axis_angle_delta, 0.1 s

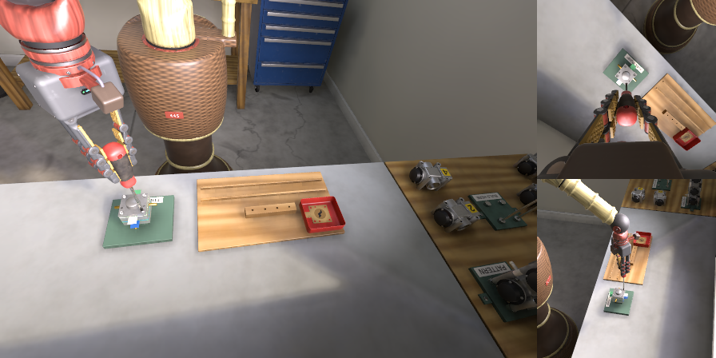R 632 -12 248, 1 2 -100, -75 66 0, 30. Camera 952 172 601, -61 17 -77, 12 98 13

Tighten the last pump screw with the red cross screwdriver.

position: -0.1 0.1 0.1; rotation: -0.01 -0.02 -1.00 19.5; gripper: 2.2
